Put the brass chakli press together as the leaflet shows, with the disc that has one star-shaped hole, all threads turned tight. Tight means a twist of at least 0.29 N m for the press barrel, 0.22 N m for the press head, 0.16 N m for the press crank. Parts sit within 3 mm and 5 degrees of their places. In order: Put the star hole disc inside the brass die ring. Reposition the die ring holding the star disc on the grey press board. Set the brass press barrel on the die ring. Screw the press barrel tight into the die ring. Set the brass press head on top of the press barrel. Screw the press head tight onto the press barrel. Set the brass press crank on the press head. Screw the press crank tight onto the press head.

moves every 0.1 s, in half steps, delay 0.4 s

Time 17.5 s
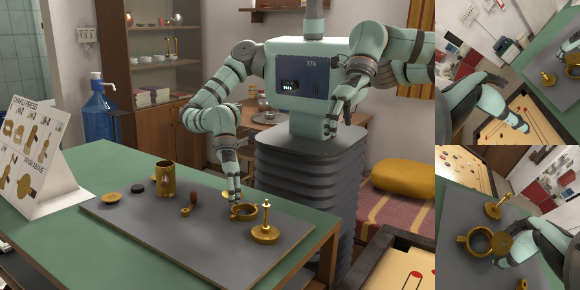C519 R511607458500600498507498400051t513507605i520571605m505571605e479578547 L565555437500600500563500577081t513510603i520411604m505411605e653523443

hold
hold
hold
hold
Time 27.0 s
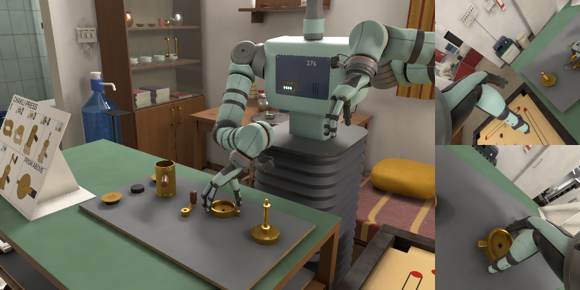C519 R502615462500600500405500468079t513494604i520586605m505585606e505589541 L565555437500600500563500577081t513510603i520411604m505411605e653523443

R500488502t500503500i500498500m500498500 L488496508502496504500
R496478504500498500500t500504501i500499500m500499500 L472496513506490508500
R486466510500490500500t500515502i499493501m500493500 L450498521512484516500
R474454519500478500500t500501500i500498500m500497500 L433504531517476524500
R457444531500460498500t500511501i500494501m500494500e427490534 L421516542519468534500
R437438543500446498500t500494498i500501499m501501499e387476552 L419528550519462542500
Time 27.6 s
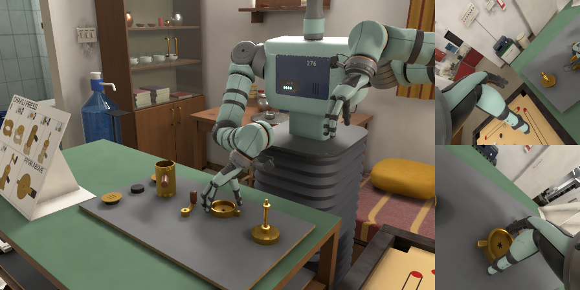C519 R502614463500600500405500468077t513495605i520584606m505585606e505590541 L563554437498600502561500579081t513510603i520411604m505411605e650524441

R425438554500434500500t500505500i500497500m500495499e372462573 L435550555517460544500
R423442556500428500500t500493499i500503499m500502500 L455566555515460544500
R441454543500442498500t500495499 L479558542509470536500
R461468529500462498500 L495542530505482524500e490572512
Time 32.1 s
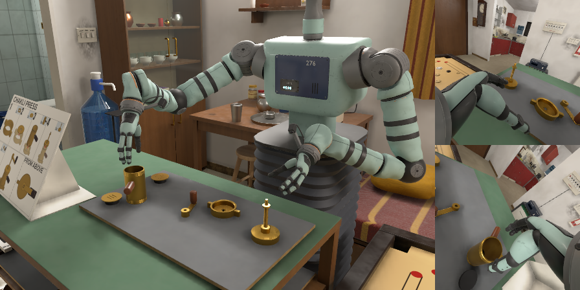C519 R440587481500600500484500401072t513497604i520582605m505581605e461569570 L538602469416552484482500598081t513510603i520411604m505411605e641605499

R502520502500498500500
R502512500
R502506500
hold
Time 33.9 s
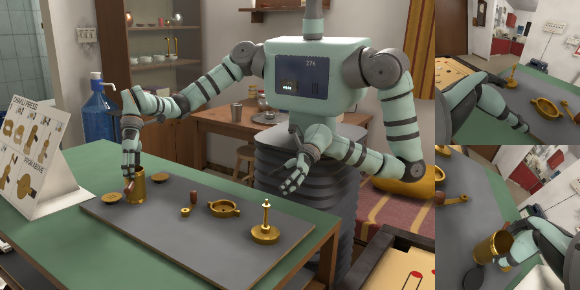C519 R440597481500600500491500400050t513510605i520572606m505572605e463573570 L538602469416552484482500598081t513510603i520411604m505411605e641605499

R548440489500508500500t501521496i499489499m500489498
R572438480500512500500t501516498i499492500m500491499e502492478
R593446472498516500500t501513499i499494500m500493499
R609460468500518500500t501511499m500494499
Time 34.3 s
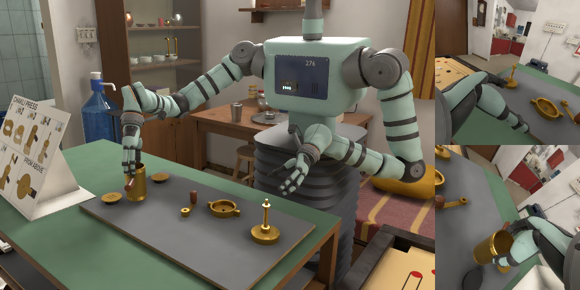C519 R444590480500600500489500401050t513509605i520572605m505572605e462571570 L538602469416552484482500598081t513510603i520411604m505411605e641605499

R615474466500518500500t501515499i499492500m500492499
R619490465500518500500t501523496i499489499m500488498
R617504467500520500500t502534492i499483498m500483496e537516441
R615516470498520500500t503537490i498481497m500481495
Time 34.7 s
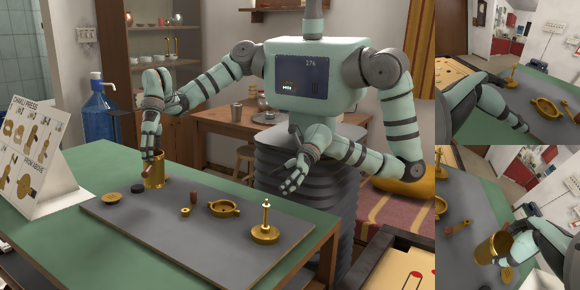C519 R461582475500600500478500402051t513508605i520572606m505572605e463569564 L538602469416552484482500598081t513510603i520411604m505411605e641605499

R605524472498516498500i498481497
R588526476498514498500t503534491i498482498m499482496
R562524485500510500500t502530493i499485498m499485496
R538518493500506500500t502524496i499488499m500487498
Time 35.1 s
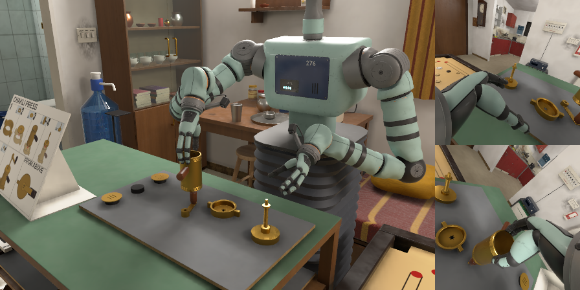C519 R487584467499600500463500407050t513509605i521571606m506571605e471572551 L538602469416552484482500598081t513510603i520411604m505411605e641605499

R518508498t501518497i499491499m500490498
Rt501514499i499493500m500492499
Rt500511499i499494500m500494499
Rt501512499m500493499
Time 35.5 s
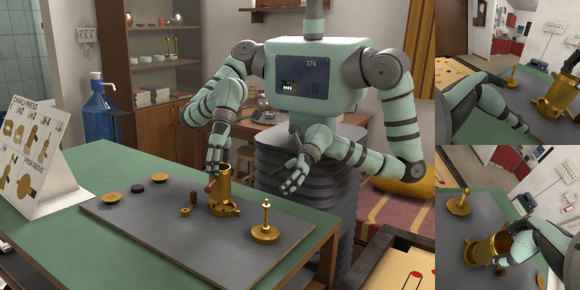C519 R501590463500600501456500410050t513509605i521571605m505572605e479575544 L538602469416552484482500598081t513510603i520411604m505411605e641605499

Rt501518498i499491500m500491499
Rt502528495i499487499m500486497
Rt503537490i498481497m500481495
R500496504t503538489i498481497m500480495
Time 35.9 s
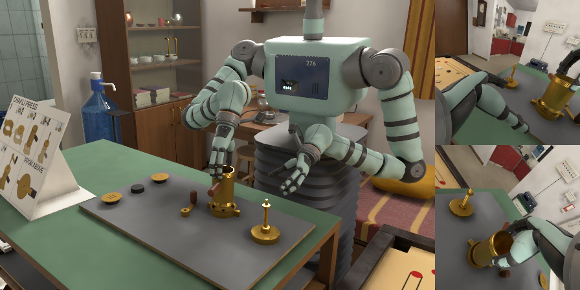C519 R502590463500600500456500410051t513508605i520572606m505572606e479576544 L538602469416552484482500598081t513510603i520411604m505411605e641605499

Rt503536490m500481495
Rt502533492i498483498m500483496
Rt502528494i498486498m500485497
Rt501522496i499489499m500489498
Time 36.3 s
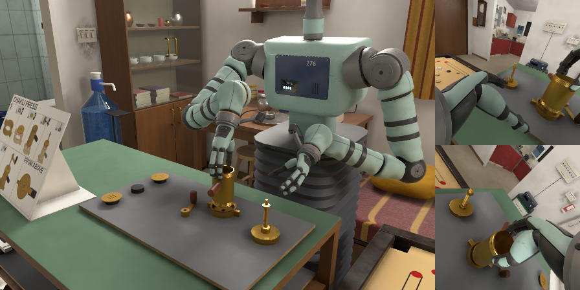C519 R502590463500600500456500410050t513509605i520571606m505571605e479576544 L538602469416552484482500598081t513510603i520411604m505411605e641605499

Rt500514499i499493500m500492499
R500496502t500510499i499495500m500494499
R502498502498500500500t500509499i499496499m500495499
R502500500t500514499i499494500m500493499
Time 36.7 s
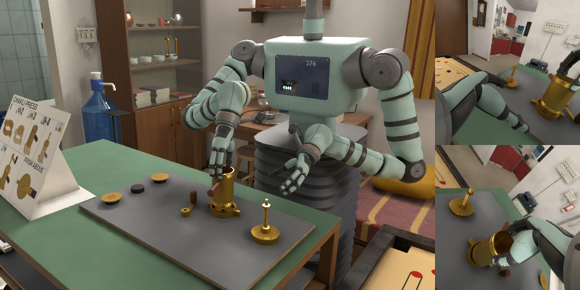C519 R502590463500600500456500410050t513508605i520571605m505571606e479576544 L538602469416552484482500598081t513510603i520411604m505411605e641605499

R502500500498500498500t501522497i499490499m500489498
Rt502533492i499484498m500484496
Rt503538489i499481497m500481495
Rt502536490
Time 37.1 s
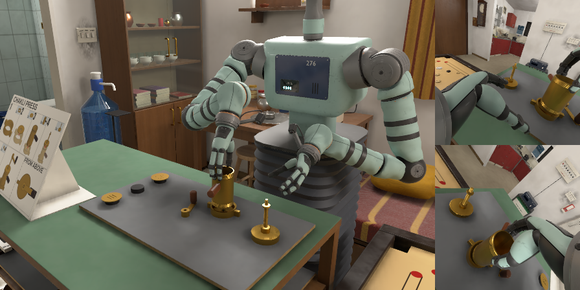C519 R502591462500600500456500410051t513508604i520572605m505572606e479576544 L538602469416552484482500598081t513510603i520411604m505411605e641605499

Rt502533492i498483498m500482496
R500496502t501526495i498486499m500486497
R500500502t501519497i498490499m500489498
R500502502t500515499i499493500m500492499
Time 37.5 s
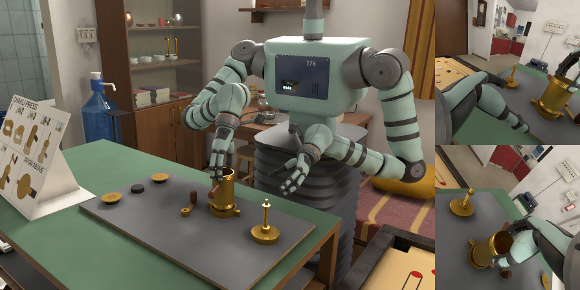C519 R502592462501600499456500410049t513509605i521571605m505571605e479576545 L538602469416552484482500598081t513510603i520411604m505411605e641605499

R502504504t500511499i499494500m500494499
R502504504t500510499i499495500
R500506502t501515499i499493500m500492499
R500506502t501523496i499489499m500488498
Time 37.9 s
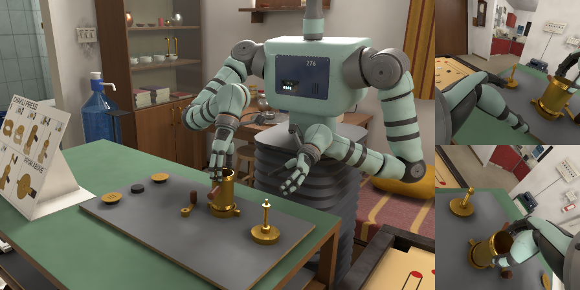C519 R502593462501600499456500410051t513508605i520571605m505571606e479577545 L538602469416552484482500598081t513510603i520411604m505411605e641605499

Rt502535492i499483498m500482496
Rt503539489i498481497m500481495
Rt503538489i498482497m500482495
Rt502534492i498484498m500484496
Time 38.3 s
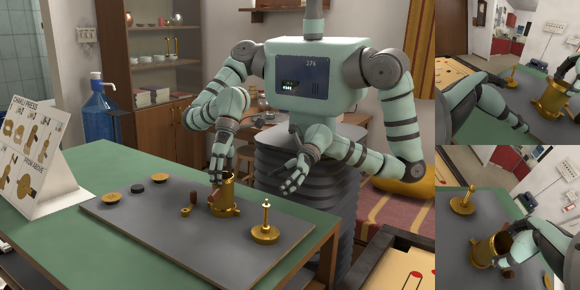C519 R502594462501600499456500410050t513508605i520571605m505571605e480577546 L538602469416551484482500598081t513510603i520411604m505411605e641605499

R500498502500502500500t501528495i499488499m500487498
R500498502500512500500t501521496i499491499m500490498
R500500502500524500500t500516498i499494500m501493499
R500500502500540500500t501512499i499495500m501494499
R500498502500552500500t501511499i499496500m500495499
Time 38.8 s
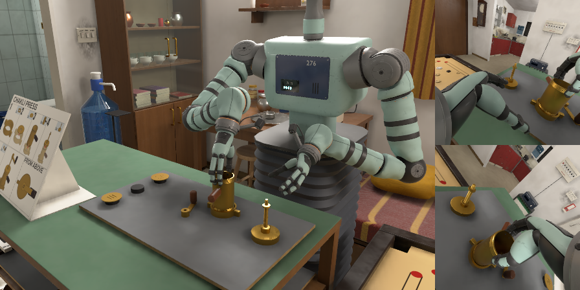C519 R502594462501600499455500410050t513508605i520570605m505571605e480577546 L538602469416552484482500598081t513510603i520411604m505411605e641605499

R500498502500546502500t501516499i499494500m500493499e537508475
R500498502500532502500t502523497i499490499m499489498e516494482
R500498502500516500500t503532493i498485498m500485497
R500498502500506500500t503535491i498484498m500483496
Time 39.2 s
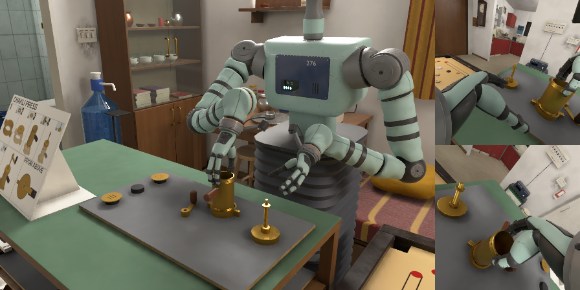C519 R502595462501600499429500429051t513507604i520571605m506571605e487580542 L538602469416552484482500598081t513510603i520411604m505411605e641605499

hold
Rt503531493i498486499m499485497
R500494502t503527495i498488499m499487498
hold
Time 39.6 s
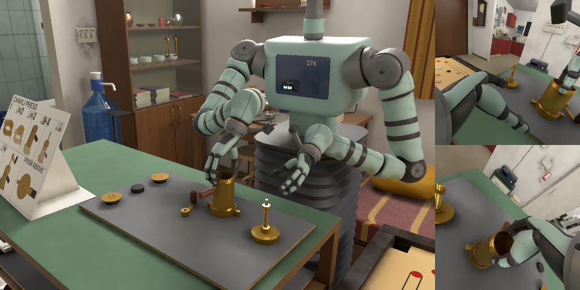C519 R502595462500600499422499438050t512508604i520570605m506571605e489580539 L538602469416551484482500598081t513510603i520411604m505411605e641605499

R500496502i499487499
hold
R500494504
R500494502
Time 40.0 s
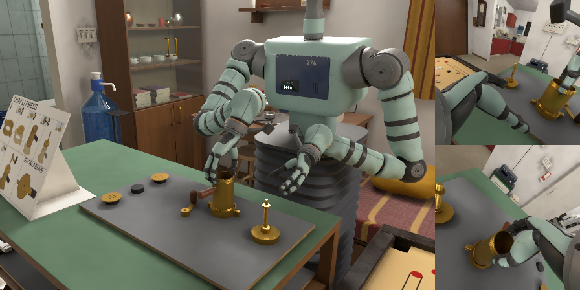C519 R502594462500600499422499438050t513508605i520571605m505571605e489580539 L538602469416552484482500598081t513510603i520411604m505411605e641605499

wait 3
R500498502t500521497i499490499m501489498
R500500502t500507500i499497500m500496500
Rt500499500i500501500m500501500e488490500
R500500502t500499500i500502500
Rt500499500i500502500m500502500
Rt500498500i500502500m500502500
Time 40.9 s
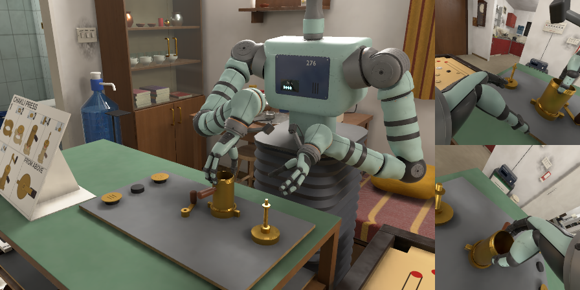C519 R502595462500600499422499438051t514508605i520571605m505571606e489580539 L538602469416551484482500598081t513510603i520411604m505411605e641605499

Rt500494500i500505500m500506500
Rt500489499i500509500m500509500
Rt499493500i500507500m500506500
Ri500503500
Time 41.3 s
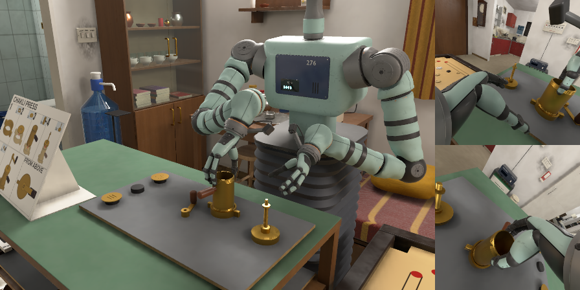C519 R502595462500600499422499438055t514505605i520573605m505573606e488579539 L538602469416552484482500598081t513510603i520411604m505411605e641604499

Rt500501501
Rt500501500e492494498
Rt500501500
hold
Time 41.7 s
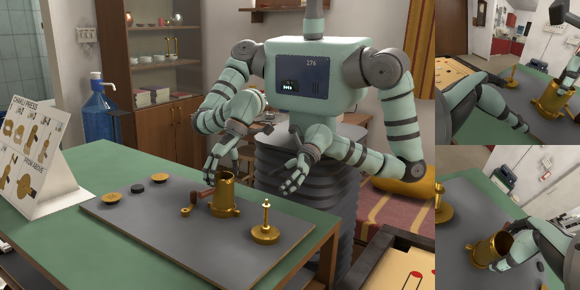C519 R502595462500600499422499438072t513496604i520581605m505581606e488579539 L538602469416552484482500598081t513510603i520411604m505411605e641604499

R502494502
R502490502500498500500
R502484500500494500500e490486496
R502476492496480504500
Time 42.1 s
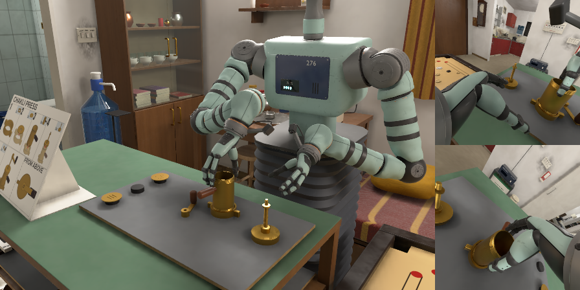C519 R502595462500600499422499438071t513498605i520581606m505581606e487578539 L538602469416552484482500598081t513510603i520411604m505411605e641605499

R504468486492464508500e472478505
R504466478488448508500e462476513
R505470472484432510500
R505474470480422510500
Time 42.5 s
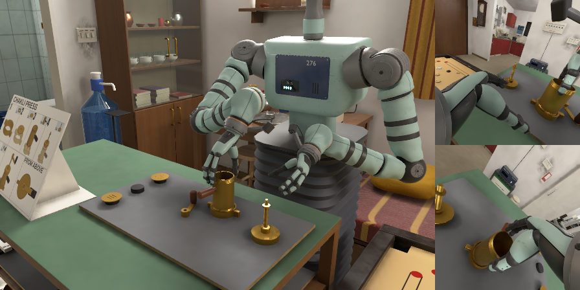C519 R502593462500600498425499434071t513498605i520581606m505581606e485575539 L538602469416551484482500598081t513510603i520411604m505411605e641604499

R505478468478418506500
R505484468476418501500
R503492470476416497500
R501504472476418495500
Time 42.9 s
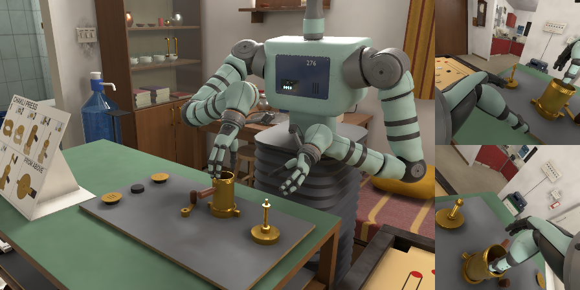C519 R503586455495599485468485407071t513498605i520581606m505581606e475569543 L538602469416551484482500598081t513510603i520411604m505411605e641604499

R497514474476422491500
R493522474478426488500
R493530476482430486500
R496532484484442486500
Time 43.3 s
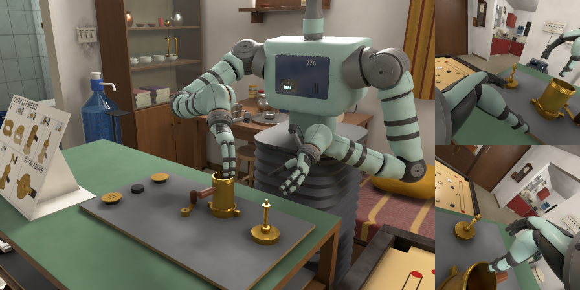C519 R505585448507596472522471407071t513498605i520581606m505581606e468564548 L538602469416552484482500598081t513510603i520411604m505411605e641604499

R498530492488458488500
R498522498494476494500
R498512502498490498500
R498504504
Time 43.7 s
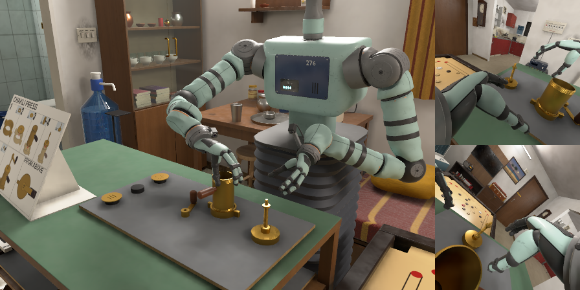C519 R504591442532590469562455436071t513498605i520581606m505581606e475566540 L538602469416552484482500598081t513510603i520411604m505411605e641605499

hold
R500498502
hold
hold
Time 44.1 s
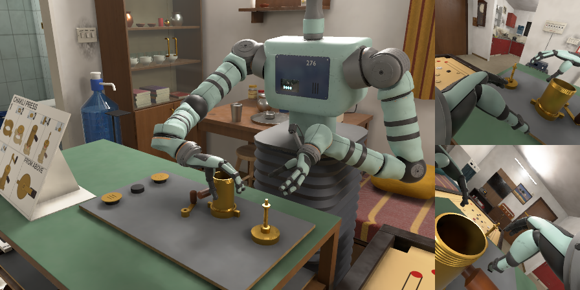C519 R504595441541586470570450449071t513498605i520581606m505581606e480566536 L538602469416552484482500598081t513510603i520411604m505411605e641605499

R492496506
R478496512
R465496525
R453496539
R455498557
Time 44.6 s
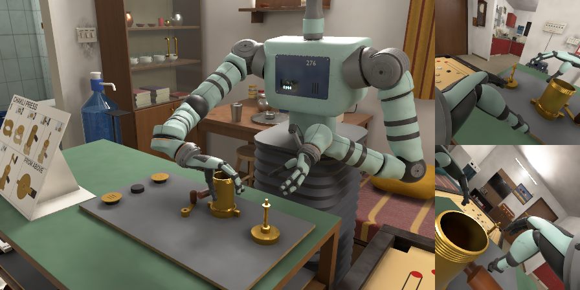C519 R503596441540587471570450448071t513498605i520581606m505581606e479566536 L538602469416552484482500598081t513510603i520411604m505411605e641605499

R465498569
R484498574
R504498578
R526498575500498500500
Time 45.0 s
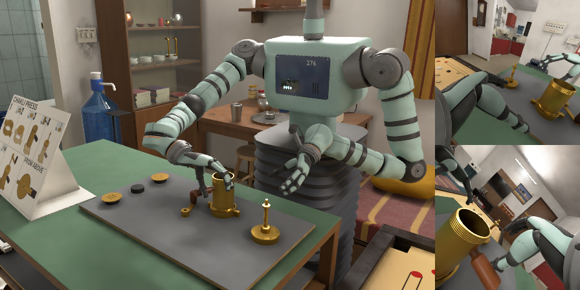C519 R495595448540587470570450448070t513499605i520581606m505581606e474568543 L538602469416551484482500598081t513510603i520411604m505411605e641604499

R543496567
R557496555
R569498541
R576498520
